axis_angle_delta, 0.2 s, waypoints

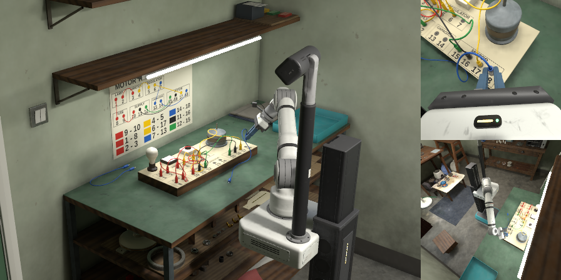R 585 -489 104, 51 39 -77, 62 -79 0, 12. Base. Camera -1007 1899 1337, 56 -73 -40, -79 -61 1

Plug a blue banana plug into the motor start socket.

position: 0.0 0.0 -1.2; rotation: -0.98 -0.07 -0.20 0.1; gripper: 0.0
base: 0.0 0.0 0.0
